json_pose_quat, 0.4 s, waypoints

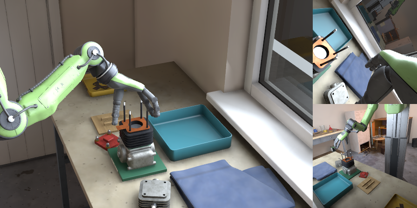R 453 -388 250, -9 -40 -91, 97 -23 1, 96, tips 16 -12 123, 21 105 124, 4 106 125, -13 107 122. Base. Camera -236 -1418 1039, 51 69 -52, 81 -59 1
{"arm": {"position": [0.453, -0.388, 0.250], "rotation": [0.133, 0.767, 0.606, -0.162], "gripper": 0.096, "thumb": [0.016, -0.012, 0.123], "index": [0.021, 0.105, 0.124], "middle": [0.004, 0.106, 0.125], "ring": [-0.013, 0.107, 0.122]}, "base": [0.000, 0.000, 0.000]}

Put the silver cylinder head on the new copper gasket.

{"arm": {"position": [0.459, -0.479, 0.120], "rotation": [0.045, 0.900, 0.423, -0.097], "thumb": [0.016, -0.013, 0.123], "index": [0.021, 0.106, 0.124], "ring": [-0.012, 0.107, 0.121]}}
